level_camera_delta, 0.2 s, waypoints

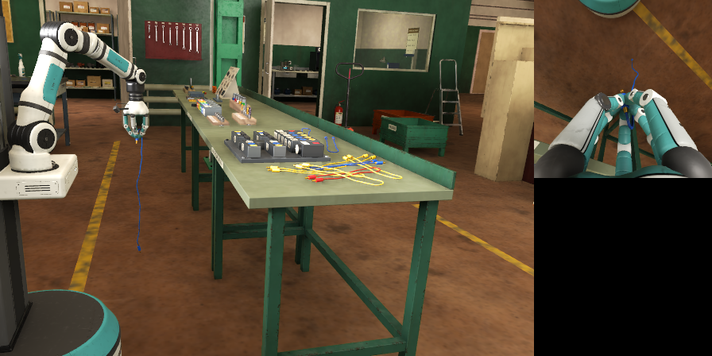R -554 368 1964, 0 100 0, 4 0 100, 10, tips 0 -7 147, 11 -1 145, 6 15 150, -7 15 150, -11 -2 147. Base. Camera 1259, 1 26 96, 100 -4 0

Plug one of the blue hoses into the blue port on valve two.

R500497500500502499490t500518487i496499499m492486492r510486492l504497499 B500500500
